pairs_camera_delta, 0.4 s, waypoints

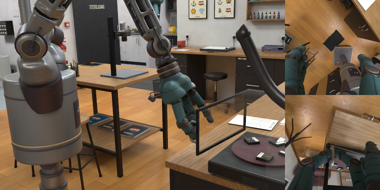R 194 140 1209, 38 92 9, 41 -25 88, 0, tips 0 -13 231, 37 139 226, 0 8 233, -37 131 230. L 69 -395 1892, 4 97 26, 11 25 -96, 202, tips 0 120 232, 37 -117 234, 0 -117 234, -37 -117 234. Camera 602, -4 -97 -26

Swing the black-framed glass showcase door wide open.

R: position x=-3 y=+0 z=+4 rotation rx=+0.1 ry=+0.5 rz=+0.0 thumb thumb_x=+0 thumb_y=+20 thumb_z=-10 index index_x=+0 index_y=+4 index_z=-2 middle middle_x=+0 middle_y=-32 middle_z=-17 ring ring_x=+0 ring_y=-7 ring_z=+3 | L: position x=+0 y=+0 z=+0 rotation rx=+0.0 ry=+0.0 rz=-0.1
